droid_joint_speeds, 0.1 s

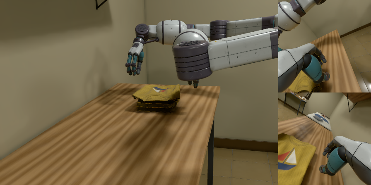R joints 109 36 -78 52 124 -74 -73, 915 -232 978, 2 17 -99, 15 97 17, 42, tips 21 27 154, 30 89 155, 6 89 155. L joints 108 29 -86 117 69 -58 20, 577 -146 947, 1 1 -100, -33 95 0, 42, tips 21 -27 153, 30 -89 154, 6 -90 155. Torso joints 429. Base. Camera 355 1431 1325, 30 -92 -26, -95 -30 -4

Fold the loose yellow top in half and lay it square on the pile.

[0.00, -0.14, -0.06, 0.01, -0.18, 0.11, 0.15, 0.65, 0.000, 0.000, 0.000, 0.000, 0.000, 0.000, 0.000, 0.000, 0.000, -0.06, -0.02, -0.05, -0.15, 0.20, 0.11, -0.50, 0.64, 0.000, 0.000, 0.000, 0.000, 0.000, 0.000, 0.000, 0.000, 0.000, 0.000, 0.000, 0.000, 0.00]
